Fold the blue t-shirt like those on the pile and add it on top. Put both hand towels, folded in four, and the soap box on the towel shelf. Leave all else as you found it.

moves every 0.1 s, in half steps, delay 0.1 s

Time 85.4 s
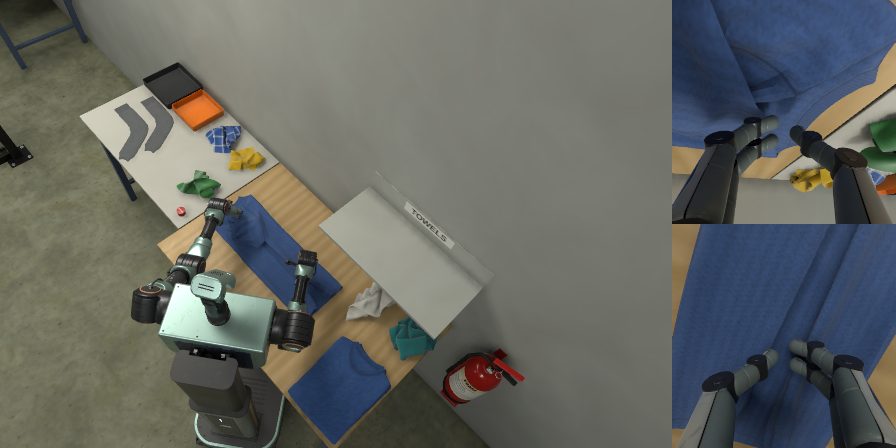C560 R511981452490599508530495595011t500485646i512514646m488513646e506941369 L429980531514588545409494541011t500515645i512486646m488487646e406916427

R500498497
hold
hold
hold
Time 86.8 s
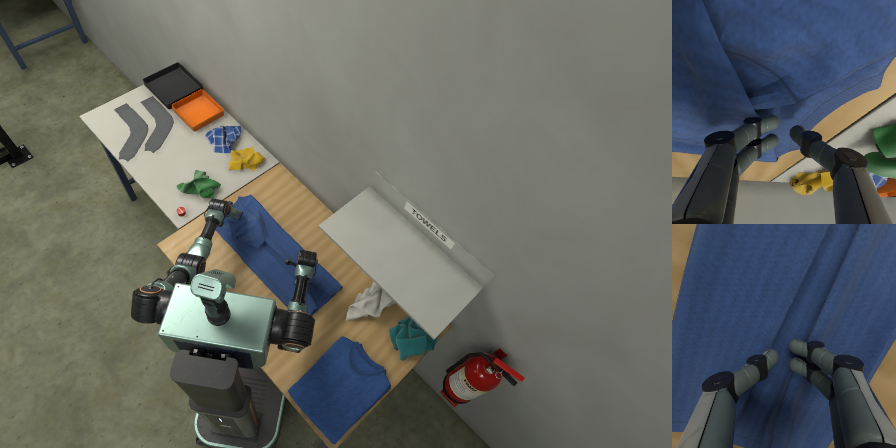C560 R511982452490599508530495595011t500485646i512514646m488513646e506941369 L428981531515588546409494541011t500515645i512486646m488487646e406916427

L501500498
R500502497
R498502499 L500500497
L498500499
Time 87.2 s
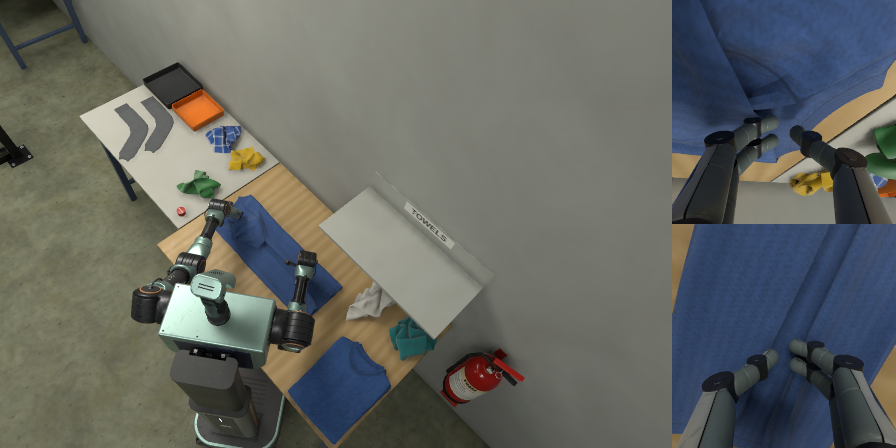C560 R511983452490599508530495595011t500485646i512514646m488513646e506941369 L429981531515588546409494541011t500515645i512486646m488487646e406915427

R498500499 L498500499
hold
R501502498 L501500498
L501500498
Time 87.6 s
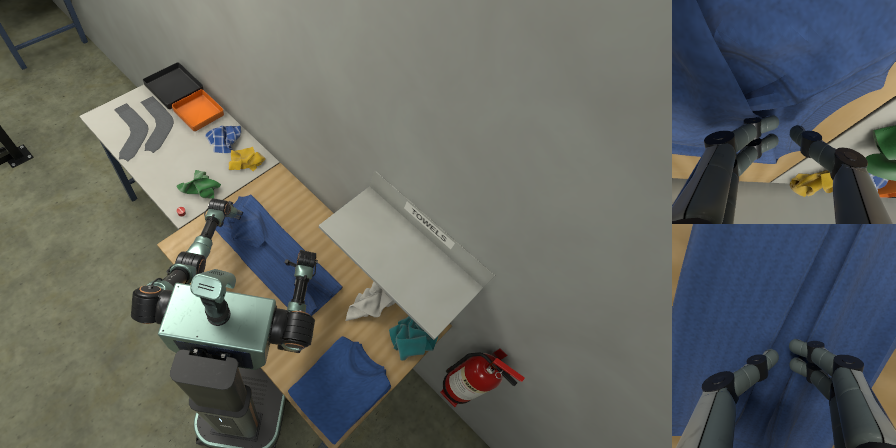C560 R511983452490599508530495595011t500485646i512514646m488513646e506941369 L429982532515588545409494541011t500515645i512486646m488487646e406915428

hold
R498498499
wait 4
R500500497 L500500497
R498504499 L500502500
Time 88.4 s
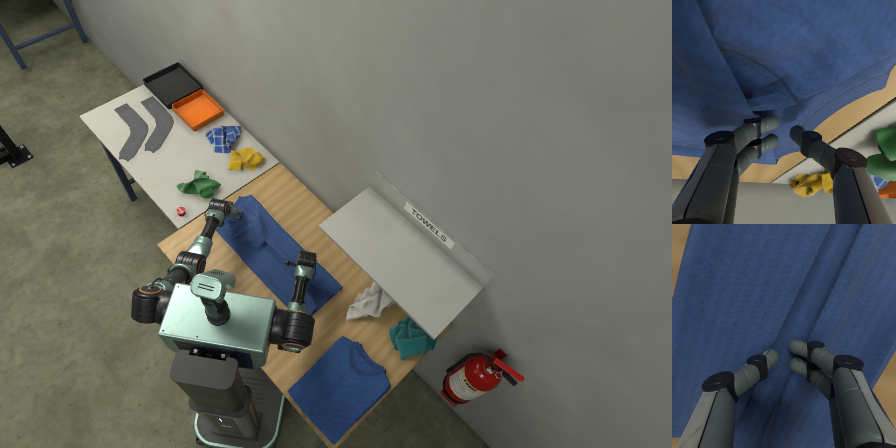C560 R511983452490599508530495595011t500485646i512514646m488513646e506941369 L429982532515588545409494541011t500515645i512486646m488487646e406914428

R498506499 L500502500
R500506500 L500502500
L500502500
R500502497t500499500
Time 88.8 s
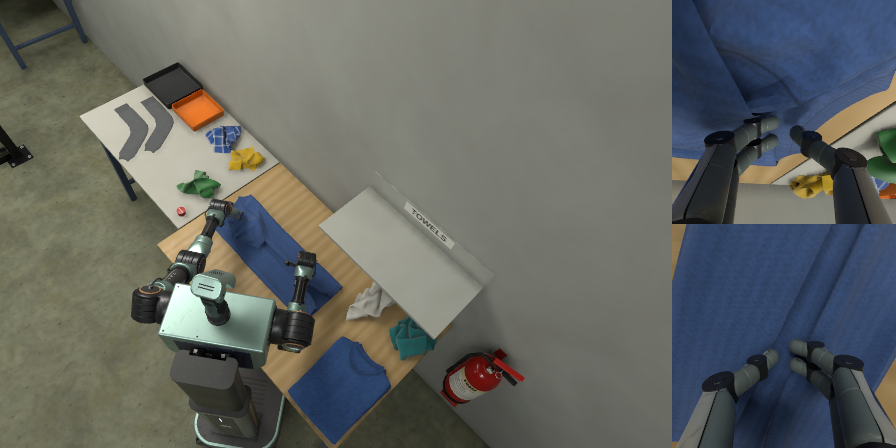C560 R511984452490599508530495595011t500486645i512514646m488513646e506941369 L429983532515588545409494541011t500515645i512486646m488487646e406913429

Rm500501501 L500500500
Rm500502501
L500500497
L500500497
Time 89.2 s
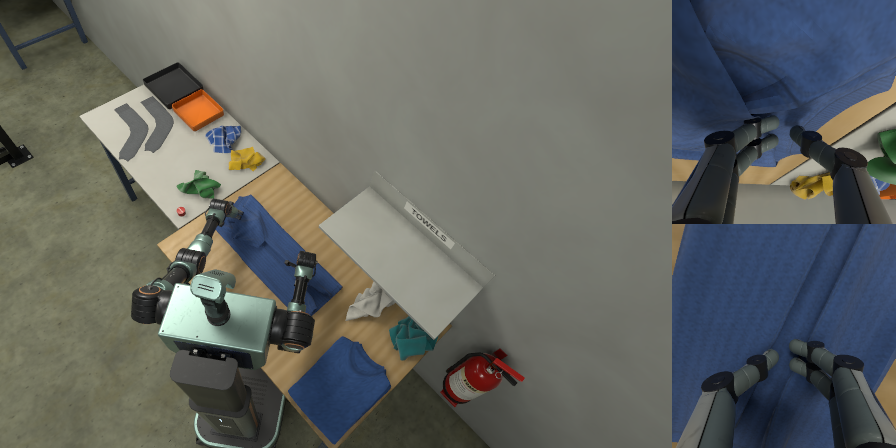C560 R511985452490599509530495595011t500486645i512514646m488513646e506941369 L429984533515588545409494541011t500515645i512487646m488487646e406912430

Rt500498501 Li500499501
Rm500502501
Li500498501
hold
L500502500
Rm500503501
L500502497
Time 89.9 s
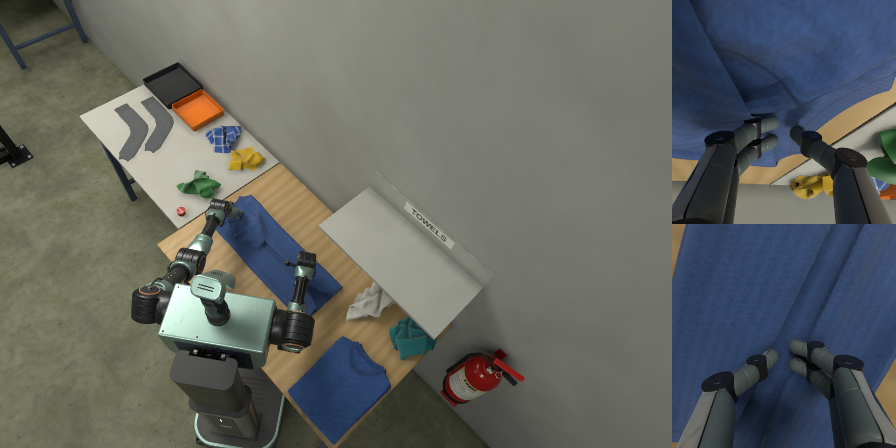C560 R511984452490599509530494595011t500485645i512514646m488513646e506941369 L429984533515588546409494541011t500515645i512487646m488487646e406911431

hold
Li500497501
hold
R500502500 L497502493
R503502502500498500500 L494502491498498499500
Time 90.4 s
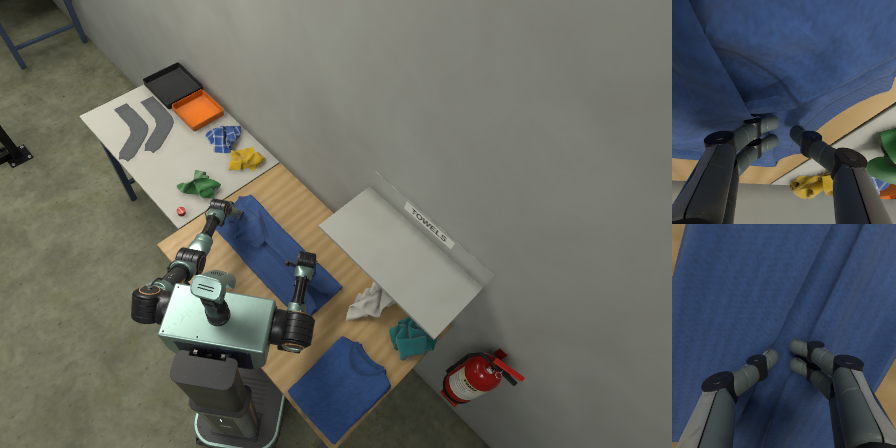C560 R511984452490599509530495595011t500485645i512514646m488514646e506941369 L429984533515588546409494541011t500515645i512487646m488487646e406911431

R505502504500494500500 L491504489497496498500
R506502505503494500500 L489504487497496498500i500497501
R506502505503494500500m500504501 L489506485497496498500i500498501
R506502505503492500500 L486508482497494498500
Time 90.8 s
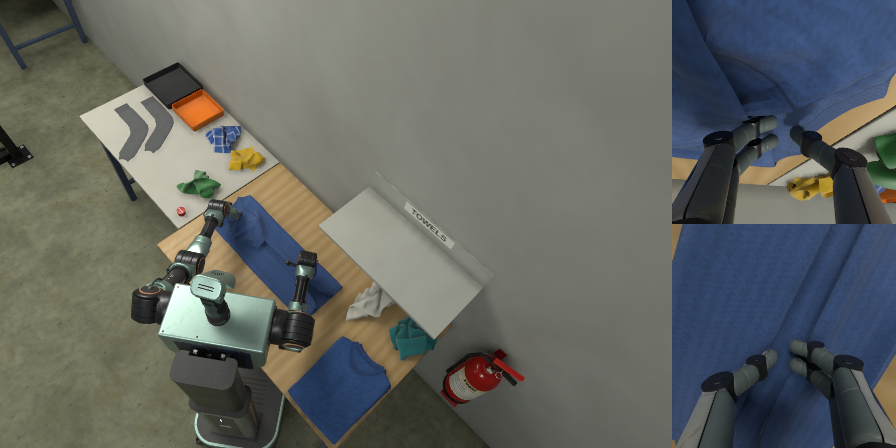C560 R511984453490599509527494596012t500485646i512514646m488513646e507940370 L427984531515588545408496539012t500515645i512485646m488487646e405913429

R508502506503492500500 L484510481495494496500
R507502507503492500500 L482510480495492496500
R507502507501492498500t500499500m500502501 L479512478495492496500i500499501
R505502506503490500500 L477514474492492497500i500499501
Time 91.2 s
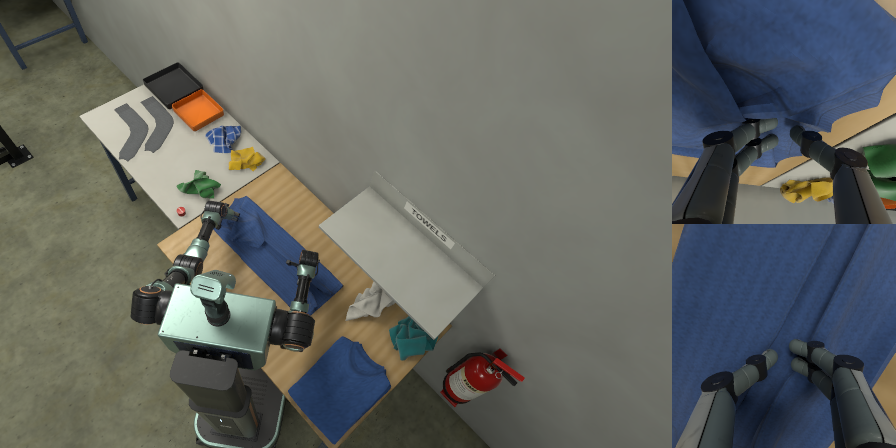C560 R513984455490599510521492597013t500484646i512514646m488515647e509940371 L425984529516588544406500534012t500515645i512485646m488487646e404917426

R504502508503488500500 L475516470492492497500i500499502
R504502508503488500500m500501501 L473518466492490497500
R504500508504488498500 L469520461491488496500i500500502
R501500508504488498500 L466524458491488496500
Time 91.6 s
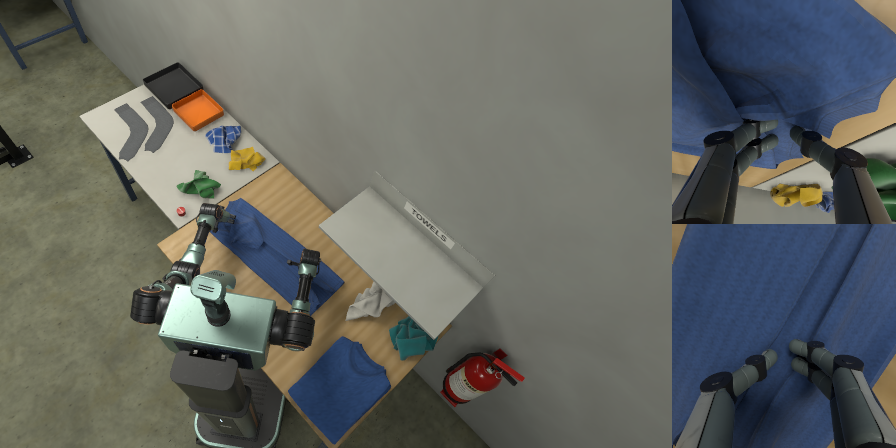C560 R514984456489599511513490599013t500484645i512514646m488515647e510940372 L420984524516589542404505527012t500515645i512485647m488487646e401922422

R499502509504486498500m500500501 L464526454491488496500
R497500508504486498500t500500501 L462528450488488496500
R496500509504486498500m500499500 L461530448488488496500i500500501
R495500511506484499500t500501500 L461532445488488496500
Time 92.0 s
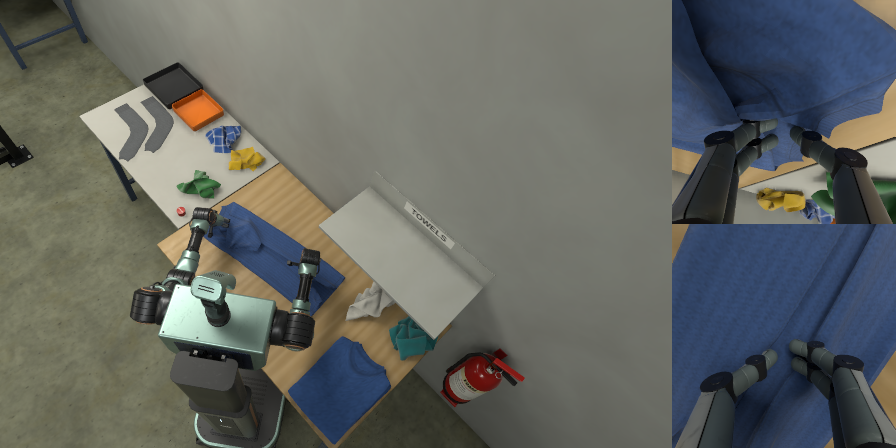C560 R514984458489599513504488599013t500484646i512514646m488515648e510940373 L415984516517590539402511518012t500515645i512485647m488487646e396927415

R495500511506484499500m500500499 L461534442488488496500
R493500510504484498500m500500499 L461534442487486498500
R492500511504484498500m500500499 L462536440487486498500i500503500
R492500511504486498500 L462536440487488498500t500501501
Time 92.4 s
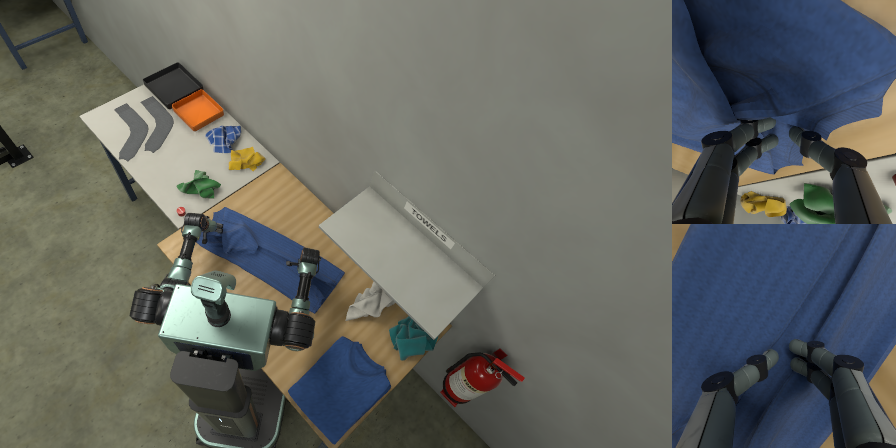C560 R513984460488598515492484598012t500485645i512514646m488514647e510940373 L408985507519591537402517508012t500514644i512483647m488487646e391932408

R493500510504486498500 L464536440486488499500i500505500
R492500511504486498500 L468534442486488499500t500504502i500506500
R492498511504488498500t500499500 L471534445486488499500t500506503i500507500
R492500511504488498500 L473532446487490501500t500508503i500508500
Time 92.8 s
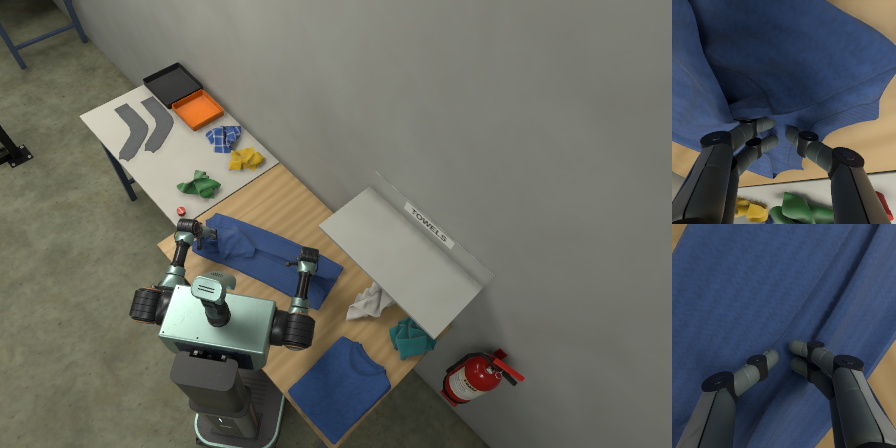C560 R511984462488598516482482597011t500485645i512514646m488514646e509939375 L403985498519592533402521498008t500510643i512482647m488487646e385935400

R493500513504488498500 L476532448488490499500i500509499
R493498513504490498500 L478530452488490499500t500510504i500509499
R495498511504490498500t500499501 L478530455487492501500t500511504
R496500512504490498500 L482528457489492502500t500513505i500508499
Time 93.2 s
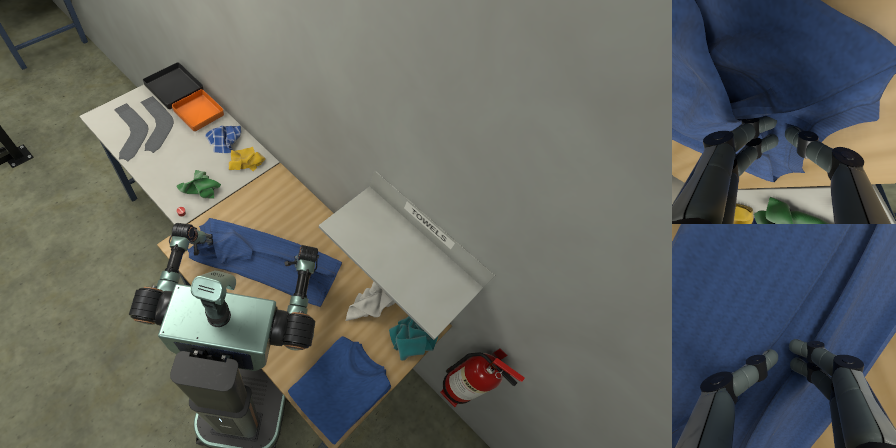C560 R510984464488598518474480594012t500485645i512514646m488514646e508939376 L400985490520593531403524489007t500510643i512485647m488487646e380937394

R497500510503492500500 L484526461490492500500t500514505
R497500510503494500500 L487524463490492500500t500515505i500507498
R499500509501494498500 L489522467490494500500t500516505
R499500509501494498500 L491522469491494499500t500517506i500504499
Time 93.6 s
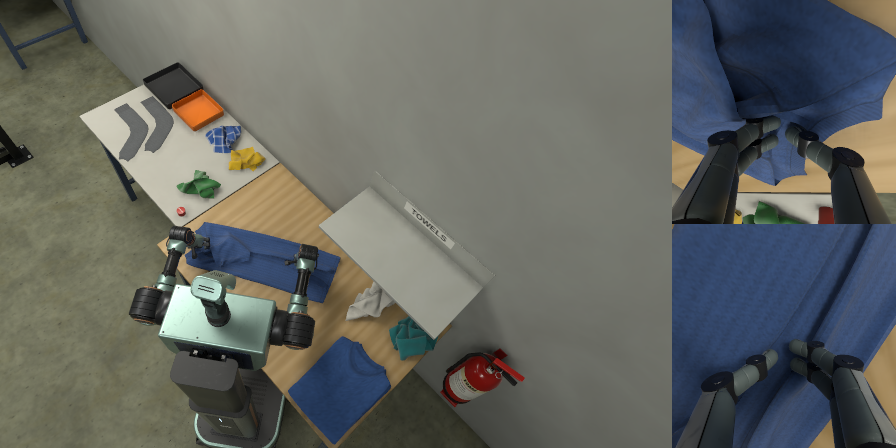C560 R510984467487597519468478592012t500485646i512514646m488514646e508939377 L398985485519594528404524483005t500510643i512489646m488487646e378938390

R499500509503494500500 L493518473t500518506
R499500509503494500500 L493518473493496500500t500519506i500499500
Rt500501500 L494518478493496500500t500520506
L494518484t500520506i500498500
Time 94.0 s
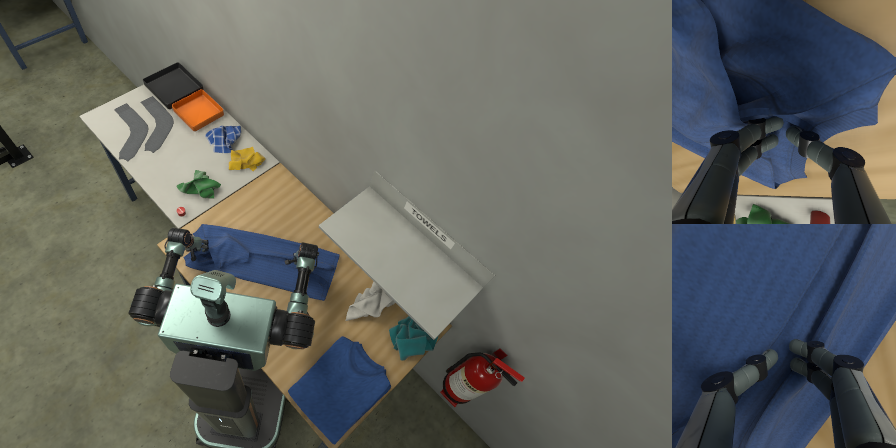C560 R510984468487597519464477590012t500484646i512514646m488514646e508938379 L397985481519594527405525480005t500511644i512491646m488487646e376938388

Lt500521506i500497500
Lt500521506i500496500
Rt500499500 Lt500521506
R499500502 Lt500522506i500498501
hold
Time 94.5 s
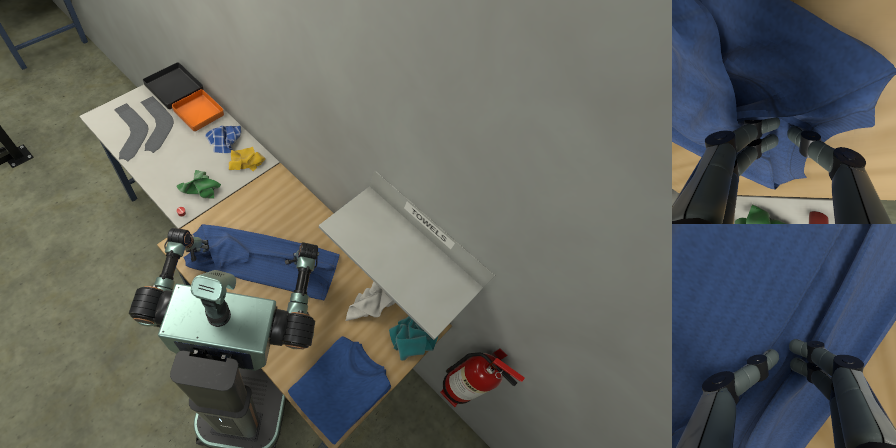C560 R510984468487597519464477590011t500486645i512514646m488514646e508938379 L397984481519595526405525479009t500513644i512487646m488487646e376938387

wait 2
Lt500522505
R499500502501498498500 L493518485496498499500
R498500506501496498500 L491512479494496498500
R499500509501494498500 L492512474493494500500
R497500510503494500500 L493514475494494498500
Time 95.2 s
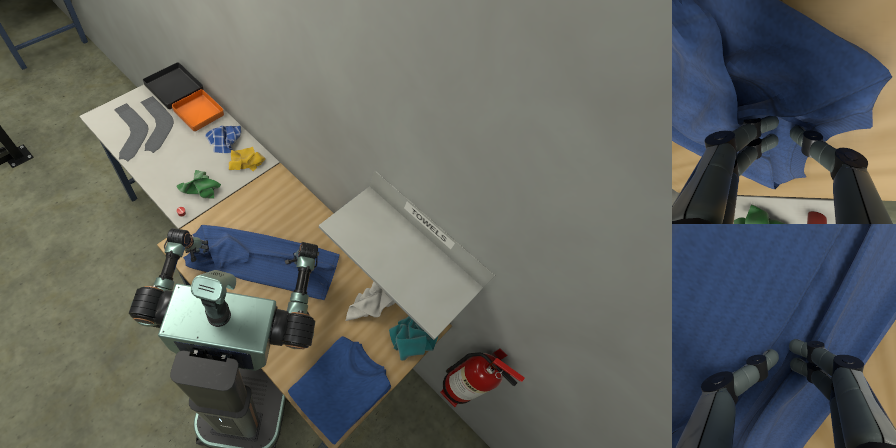C560 R510984469487597520463477590012t500485645i512514646m488514646e508938379 L397984480519595526406525478013t500516645i512486647m488487646e375938387

R500500510503494500500t500499501 L496516475492492497500t500516504
R500500510504492498500 L495516472492492497500t500514504
R501500513504492498500 L497514470492492497500t500512503
R499500514503492500500 L498514469492492497500t500511503
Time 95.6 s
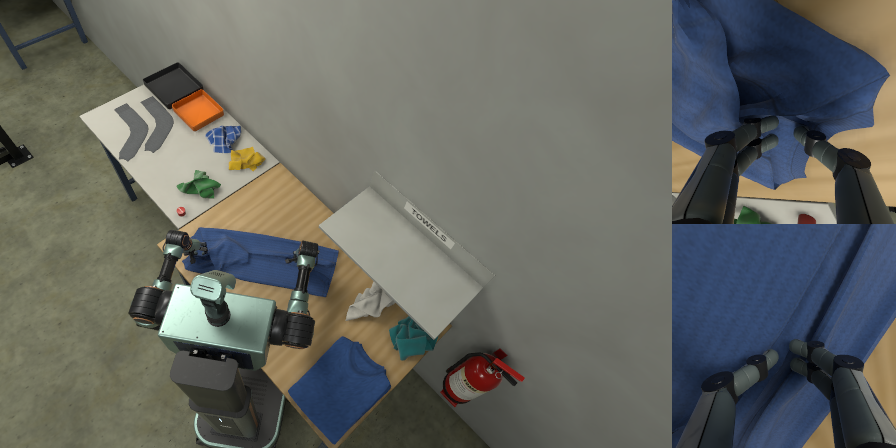C560 R510984471487597521458476588012t500485646i512514646m488514646e508937381 L396983476519595524407526473016t500520646i512486647m488487646e374938384

R498500516503492500500 L498514469491490496500t500509503
R498498516504490498500t500499500 L499514467491490496500t500508503
R497498518504488498500 L500512466491490496500t500507502
R498498520504488498500 L500512463491488496500t500507502
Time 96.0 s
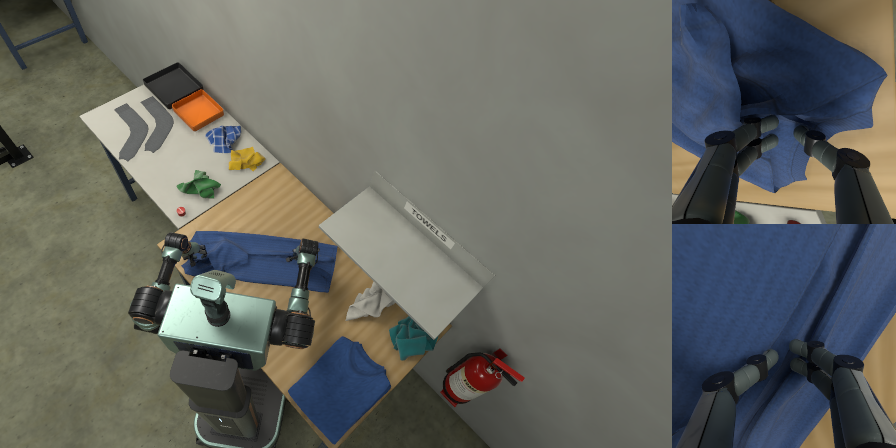C560 R510983474487597522452474584012t500485646i512514646m488514646e509937383 L396983472519596522410526466015t500519647i512486647m488487646e372939381

R498498520504488498500 L502510462491488496500t500506502
R498496520505488496500 L504510461491488496500t500506502
R496498522505486496500 L505510459491486496500t500505502
R496498522505486496500 L506508457491484496500t500505502
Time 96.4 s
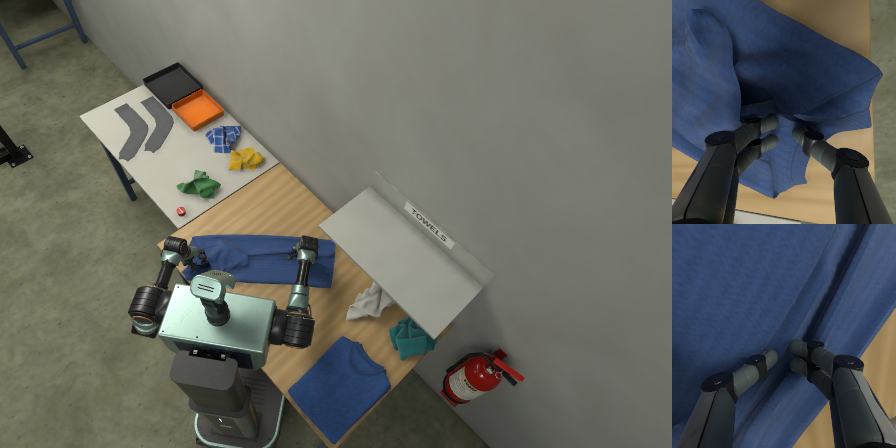C560 R509983479486596523444473579013t500484646i512514646m488514646e509935387 L397984465520596518413526457014t500518646i512486647m488487646e371939377

R495500524505486496500t500501500 L507508456489484495500t500505502
R494500525505484496500 L510508455489484495500t500505502
R493500527505484496500 L510508455488484496500t500505502
R491500526507484497500 L513506455488484496500t500505502
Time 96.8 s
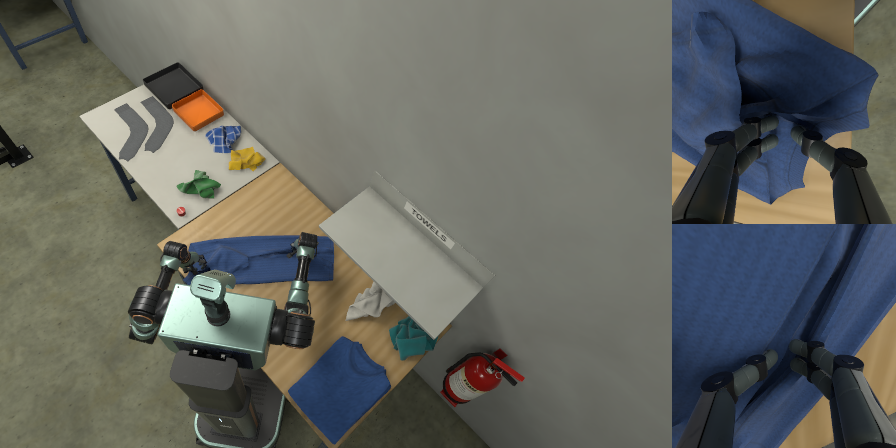C560 R508983484486596525435472571012t500485646i512514646m488514646e509933391 L398984457521597515420526446012t500516646i512486647m488487646e370939371

R490500525507484497500 L513506455490484497500t500505502
R490500525505484496500 L514506456490484497500
R488500526505484496500 L516504455490484497500
R490498525506484495500 L519504457490484497500t500505501
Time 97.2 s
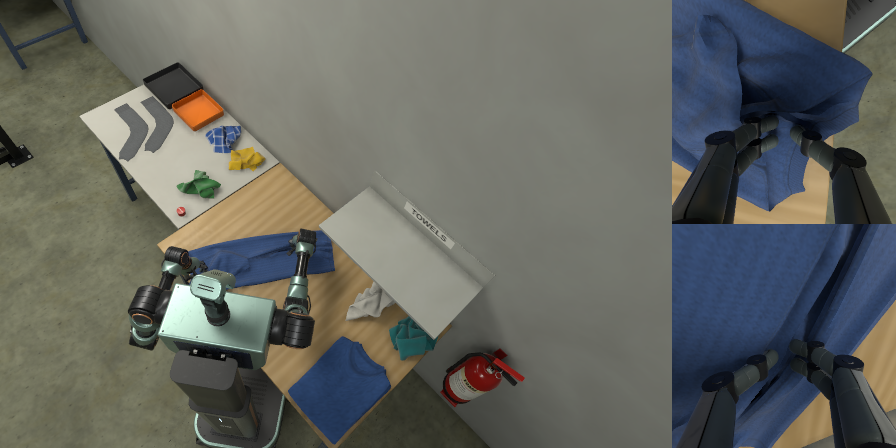C560 R506984490485595527427471562012t500485646i512514646m488514646e508931395 L401984449521597510427523436011t500515646i512486647m488487646e372939366

R489496522506484495500 L519504460490484497500
R489496519505484496500 L518502461490484497500t500504501
R489496519505486496500t500500499 L519500464491484496500
R489496519505488496500 L517500466491486499500t500503501
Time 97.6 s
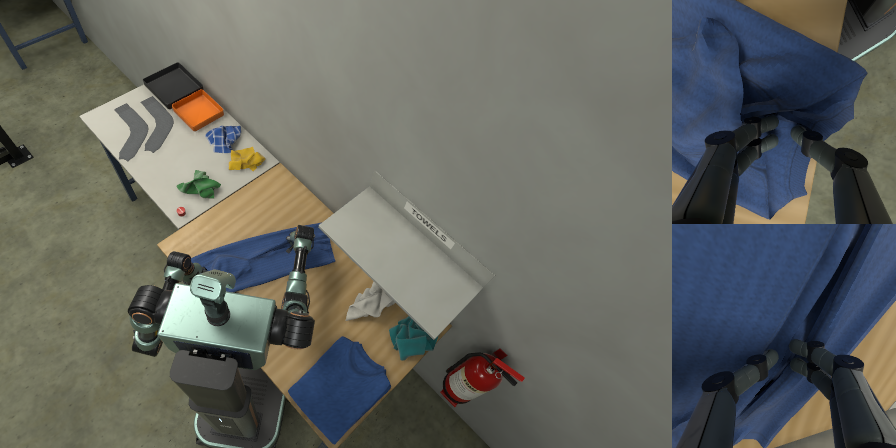C560 R504983495485595529419472552012t500485646i512514646m488514646e507928399 L405984441522597506435519427013t500516646i512486647m488487646e376940360

R487498518505488496500 L518500468491488499500t500502501
R488500516505488496500 L518500471491488499500
R488502516505488496500t500500501 L517500473494488498500t500501500
R488502513504488498500 L518500476494488498500
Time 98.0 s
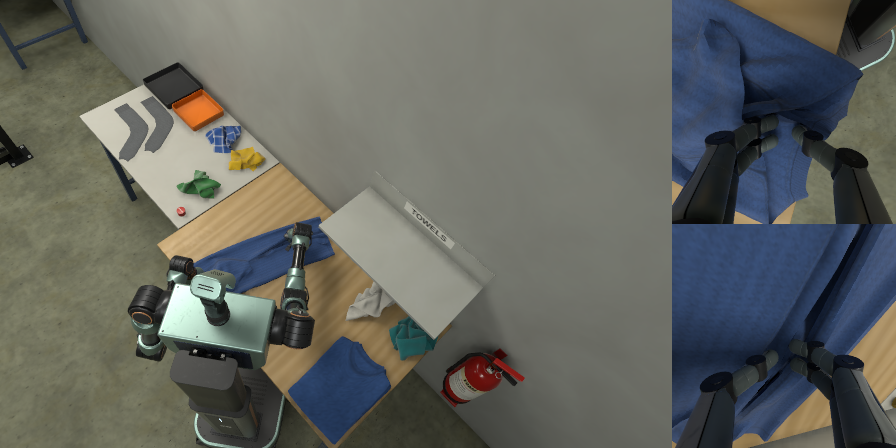C560 R501983499485594531414472543012t500485645i512514646m488514646e506926402 L408984435523597502442515420014t500517646i512486647m488487646e381940356

R489502512504490498500 L515498479494490498500t500499500
R490502510504492498500 L514498481494492501500
R491500509504492498500 L513498482494492501500
R493498507502492497500 L513498485496492499500t500499500
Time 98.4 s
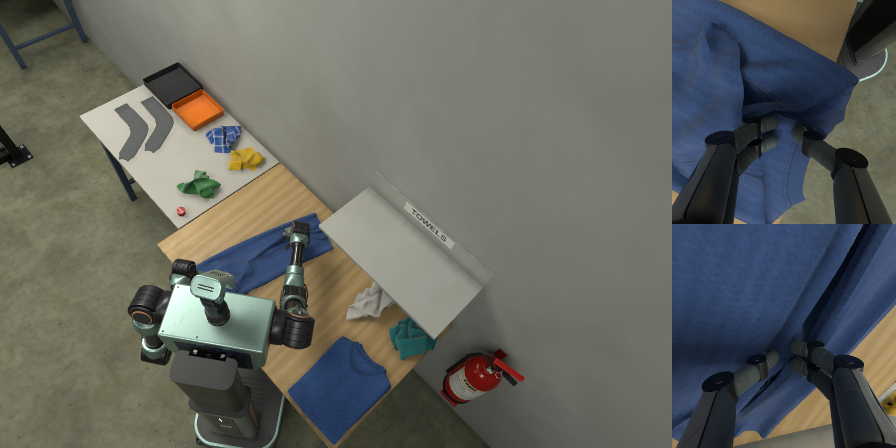C560 R499984503484593532411473536011t500485646i512514646m488514646e505924404 L412984430523597500449512415013t500517646i512486647m488487646e386940353

R493498507501494498500t500499500 L512500487496494499500
R493498507503494500500 L512500487497494500500
R493498507503494500500 L511500488497494500500
R494498505504494498500 L511500488497494500500
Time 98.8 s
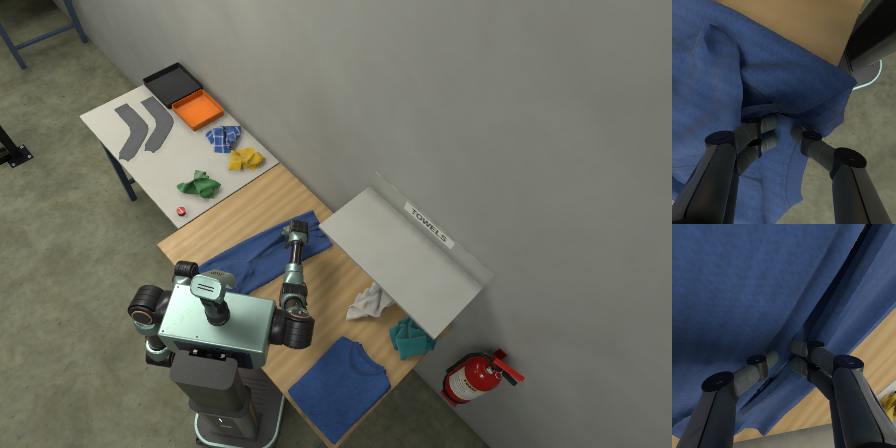C560 R497984504484593533409474531012t500485645i512514646m488514646e505923406 L414984428524597498453510412012t500516646i512486647m488487646e391940351

R495498504 L509502491
L505500494498498499500
Lt500499499
hold
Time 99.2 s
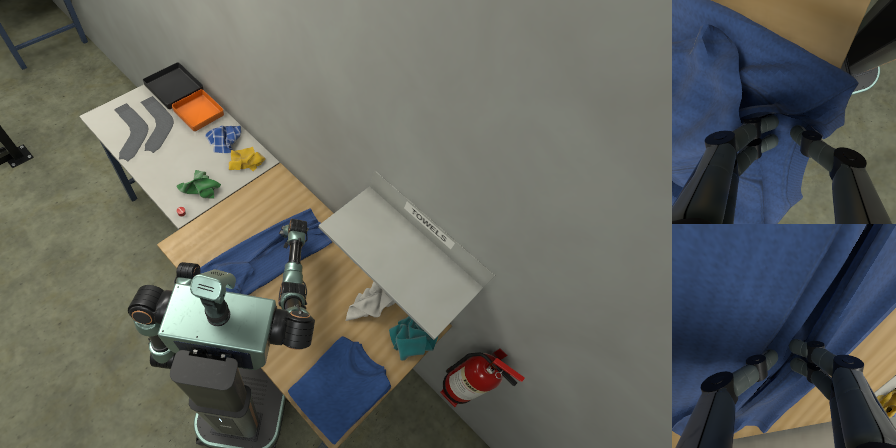C560 R496984506484593534408474528012t500485645i512514646m488514646e504922406 L416984426524597497456508411012t500516646i512486647m488487646e394940349

hold
hold
R500496497 L500498500
R500484497 L500492500
R500470497t500495500i500505500m500504500 L501484498
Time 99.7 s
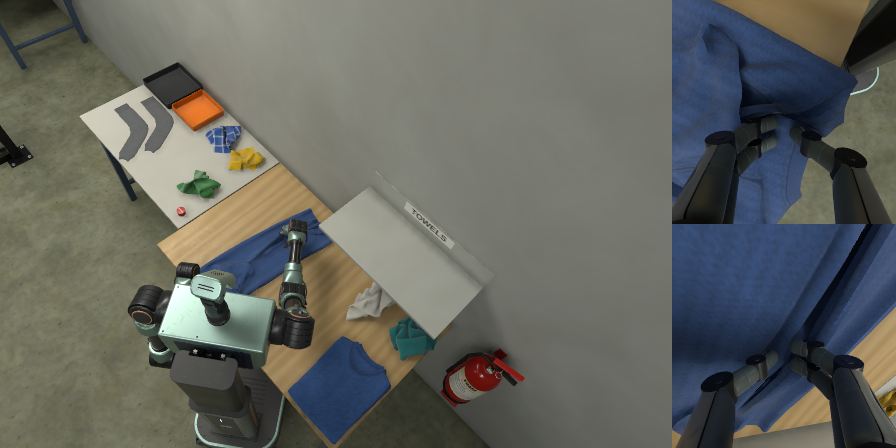C560 R496983505484593534408474528012t500485645i512514646m488514646e504922406 L416984426524597497456508411011t500515645i512486647m488487646e393940350

R501458498499502502500t500487500i500513500m500513500 L501478498
R501452496498504503500t500482500i500518500m500518500 L500474497t500505500i500496499m500495500
R501446491497508508500i500515500 L500470500503498500500t500513500i500487499m500487500
R504444484496514512500 L500470500503494500500t500519500i500481500m500481500
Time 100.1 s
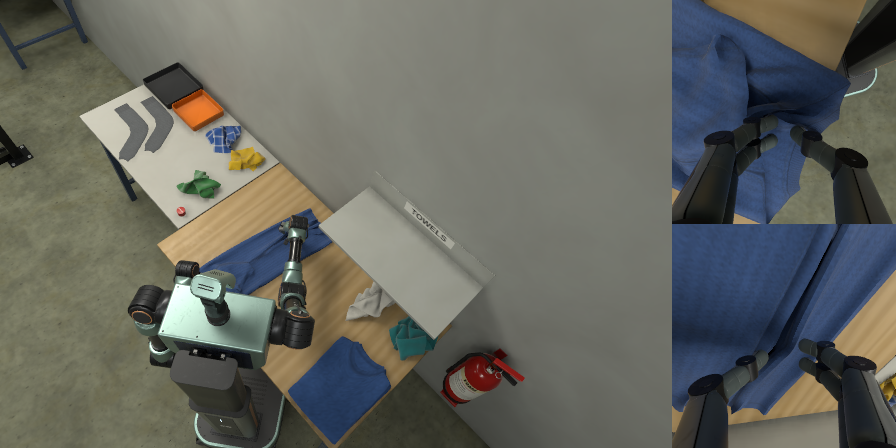C560 R496974505483593533409473530039t500471646i512527647m488527647e504922406 L416980426524597497456508411015t500517645i512485646m488484646e394940350

R510444473497518515500 L498470503503488500500
R511446464497518515500 L497472508504484498500
R512452459498516513500 L496474512506484499500t500503500
R512458459497514510500 L495478514506484499500i500499500
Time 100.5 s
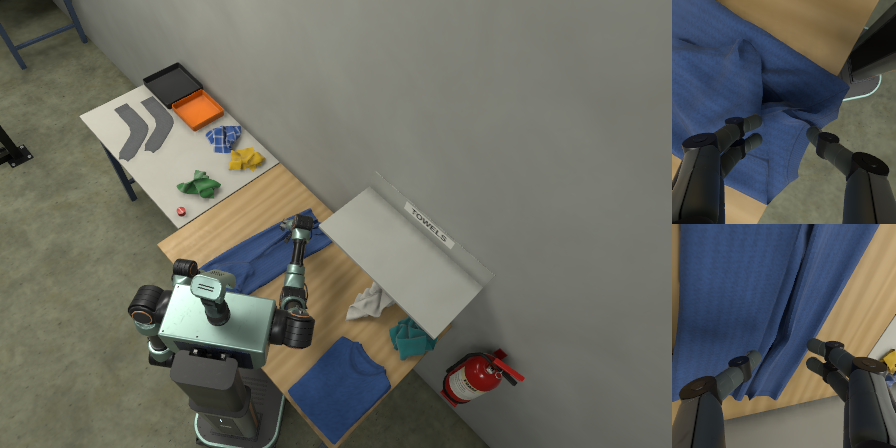C560 R498963499478592533416464542050t500466646i512533647m488533647e505925403 L416974428525597502465511407049t500534645i512468647m488468646e393940351

R512468459497512510500 L495482514504486498500
R512474467497510508500 L495486511504490498500
R505484479498506506500 L498490506
hold
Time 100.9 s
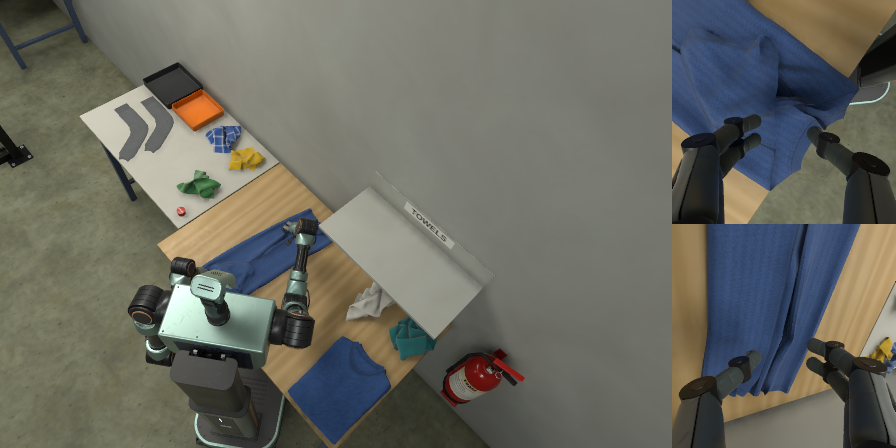C560 R500956492475591534423460549050t500466646i512533647m488533647e507929397 L414970431525596508473515405050t500534645i512467647m488467646e390941352

hold
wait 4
L500500497
hold
hold
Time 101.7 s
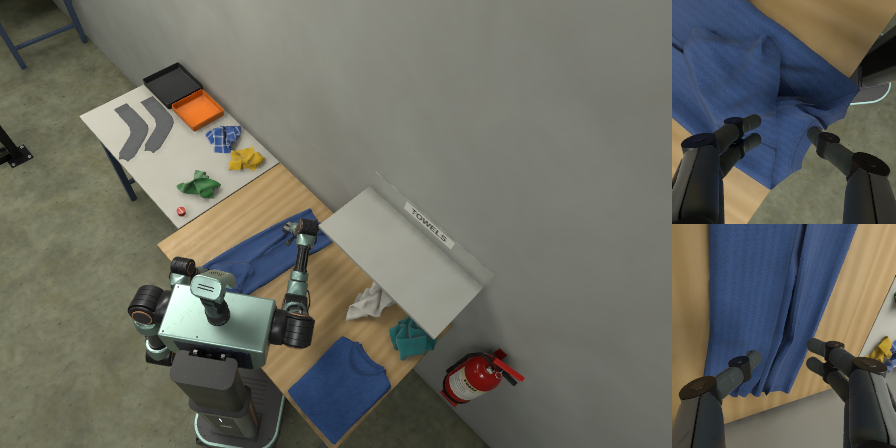C560 R500956492474590534423459550050t500466646i512533647m488533647e507929397 L414970431525596508473515405050t500534645i512467647m488467646e390941352

hold
R498502496496506502500t500492500i500508500m500509500 L502498514498498499500t500509500i500491500m500491500
R495504496492512504500t500483500i500517500m500517500 L505498531497496498500t500517500i500483500m500483500
R494506495491516506500t500476500i500524500m500524500 L508496540498496496500t500524500i500476500m500476500
R492508494491516506500t500473500i500527500m500526500 L508496540498496496500t500524500i500473500m500474500
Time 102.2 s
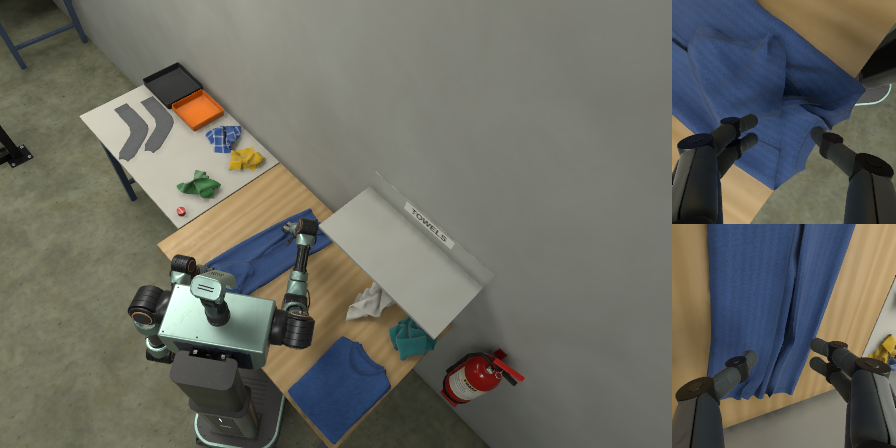C560 R500957491474591532426460554063t500459646i512539647m488540647e507929397 L415970434526596507474514404064t500541645i512460647m488460647e389941356

R490510493491518506500t500482500i500521500m500521500 L508496543496496495500t500519500i500479500m500480500
R490508493488520506500t500487499i500512499 L510496547496494495500t500512500i500488499
R490510493487522508500 L513496551496494495500t500506500
R490510493487524508500 L517496554496494495500
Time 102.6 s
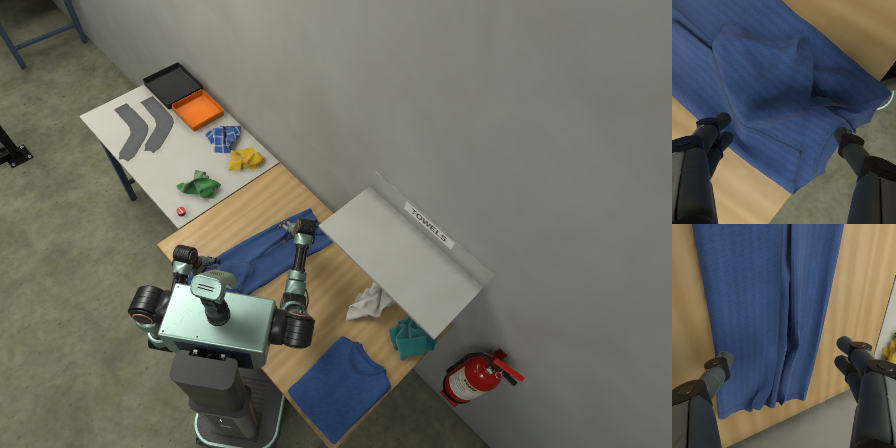C560 R498959490475592529436461566117t500433646i512567647m488567647e505929398 L417970444529596505478512403116t500567646i512433647m488434647e389942367

R490512493486526509500t500499500 L521496557496494495500
R489512492486526509500t500501500 L525498558496494495500
R488514489483528510500t500501500 L529498558496494492500
R487514491483528510500 L533498556496492492500
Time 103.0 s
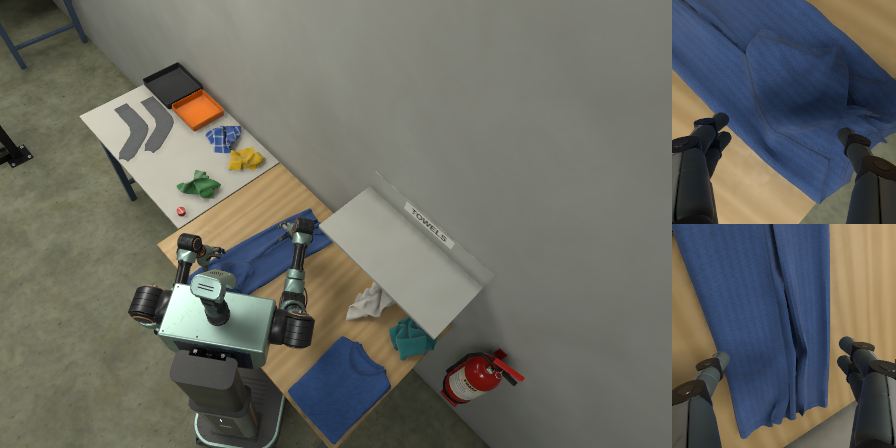C560 R495963489473594523454467582120t500431645i512568646m488568647e504928399 L422970458533594503483509402120t500569646i512432647m488432647e393941383

R487514491483528510500 L540498554496494495500
R487512491483530510500 L544498552497496498500
R489514492483530510500 L548498550497498498500
R489514492485528511500 L545498547500498497500
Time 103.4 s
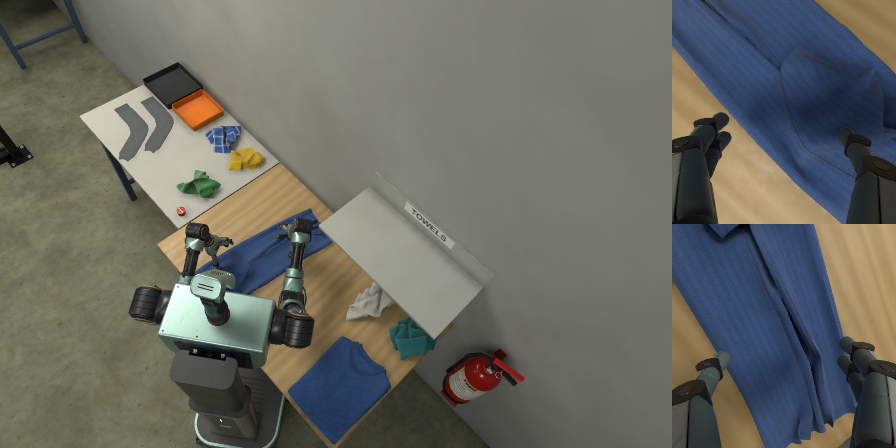C560 R493966487471594518473474593120t500431645i512568646m488568647e504928399 L429970468536593501487506401120t500569646i512432647m488432647e398939392

R489514492486526509500 L542500545500498497500
R490510490487524508500 L538500542
R489510492487522508500 L536500539498498499500
R491510491487520508500 L533500533
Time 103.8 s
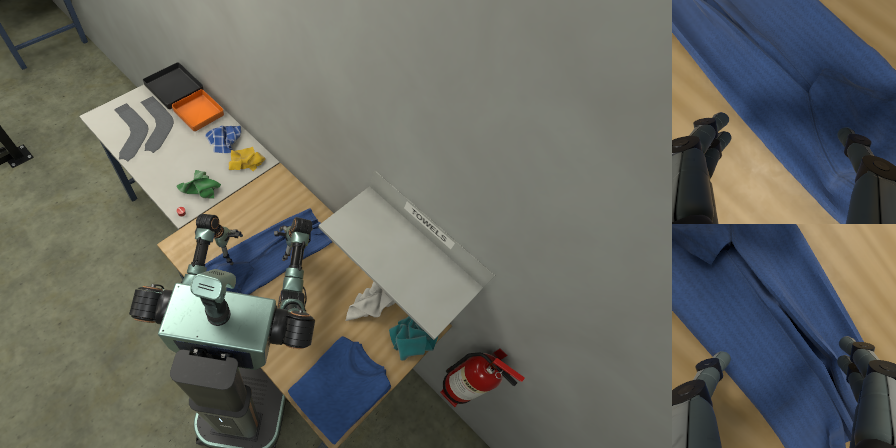C560 R491969486468594513493484598120t500431645i512568646m488568647e504927400 L438970479538593500488505401120t500569646i512432647m488432647e405934401

R495508494490518507500 L531500532
R495506494491516506500 L528500530498500499500
R492506494491516506500 L525502528
R492506494492514504500 L522502524500498497500
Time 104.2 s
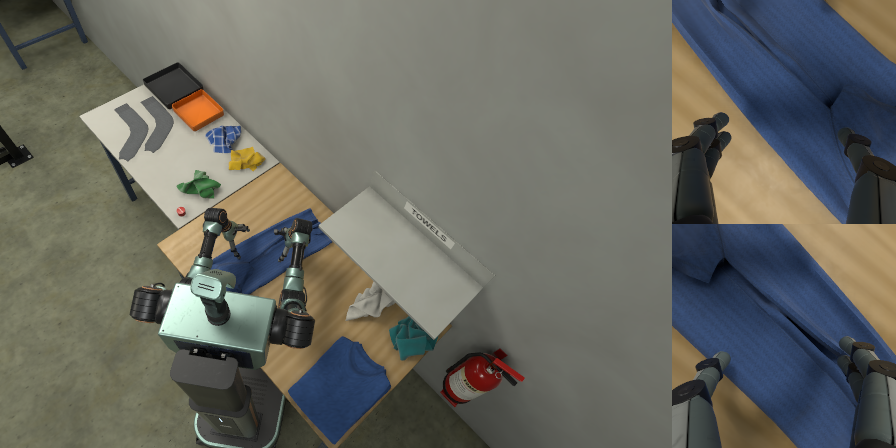C560 R489971485465593510507492599120t500431645i512568646m488568647e504927400 L444971486538592499489504401120t500569646i512432647m488432647e409930409

R495504496496508502500 L513500512
hold
hold
hold
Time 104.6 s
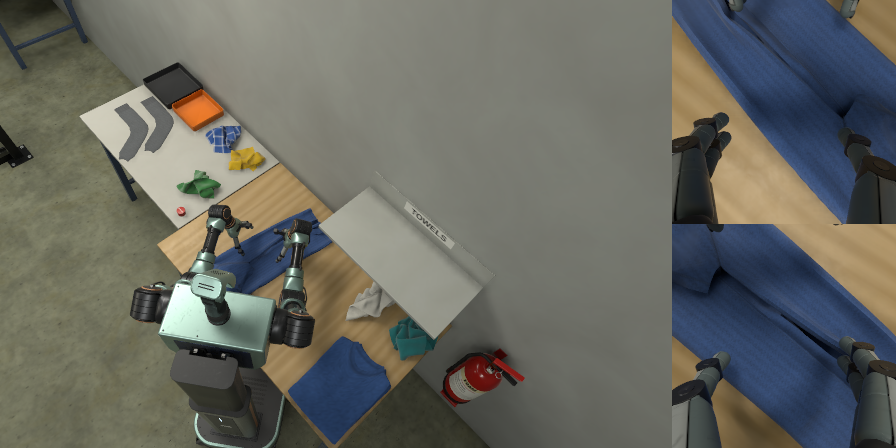C560 R488972484464593509514496599120t500431645i512568646m488568647e504927400 L447971490539592499490503401120t500569646i512432647m488432647e410927412

B500501499
B502505494
B506514483
L497498500 B511524470
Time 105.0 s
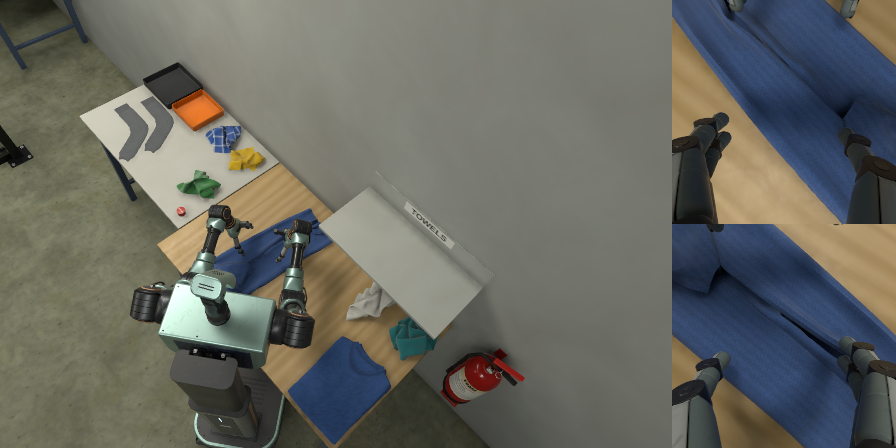C560 R488972484464593509515496599120t500431645i512568646m488568647e504927400 L448971490539592499489504401120t500569646i512432647m488432647e410927413

B515533458
B519541447
B523549437
B525553432
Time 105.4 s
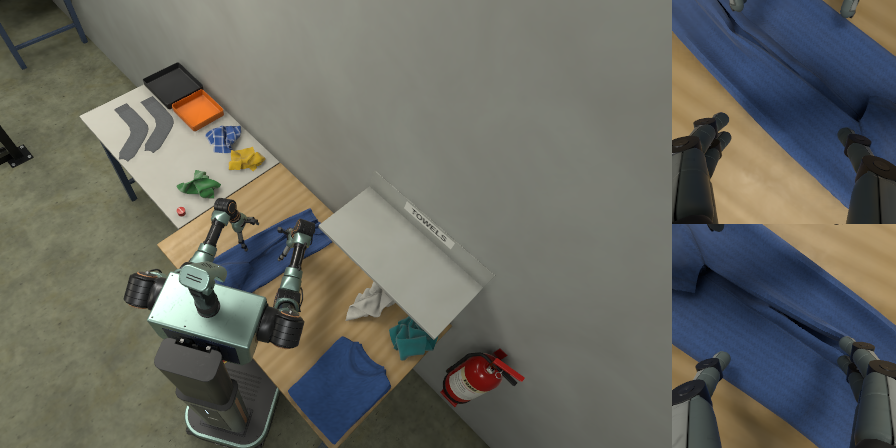C560 R493972487465593513526496596120t500431645i512568646m488568647e498927401 L453971497539592494477503403120t500569646i512432647m488432647e406927425

B527557426
B529559423
B530560422
B530559422
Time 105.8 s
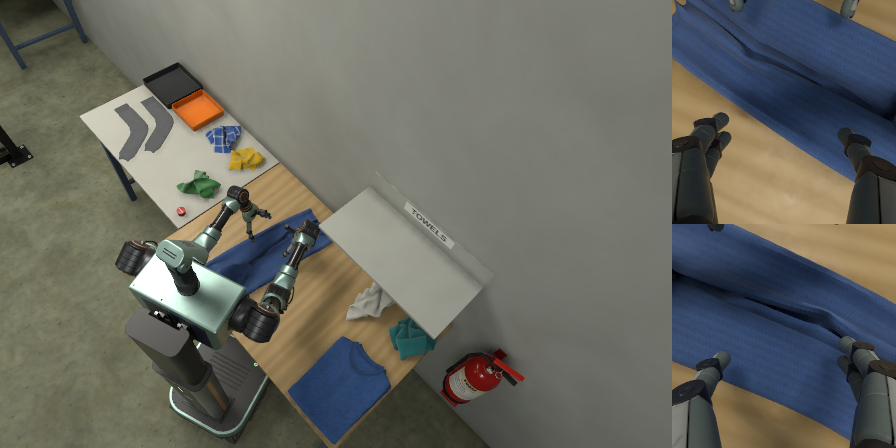C560 R501972490469593521548496587120t500431645i512568646m488568647e485927406 L465971509536592485455503411120t500569646i512432647m488432647e403927453

B529558424
B525552432
B522548438
B518540448
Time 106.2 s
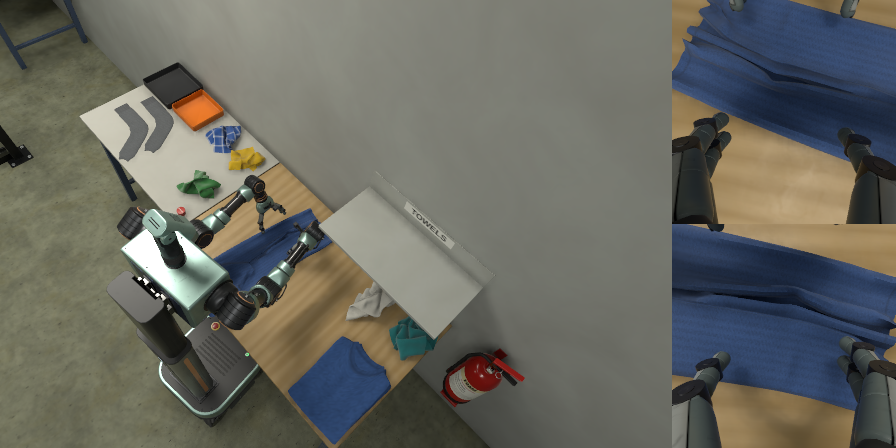C560 R509972491474593526564496576120t500431645i512568646m488568647e478927411 L477971517533592478438503421120t500569646i512432647m488432647e405927471

B515533457
B510522471
B506513483
hold
